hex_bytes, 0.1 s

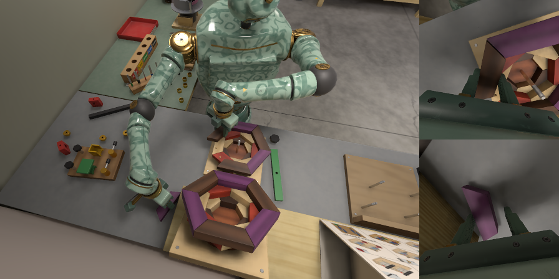R -174 767 176, 13 99 -8, -81 16 56, 60. L 42 680 435, -1 100 -1, 72 0 -69, 36. Base. Camera 790, -1 87 50, 100 1 0

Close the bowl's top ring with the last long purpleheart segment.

7FC80F8007E18057FFA03807804824800800800C1B800800800
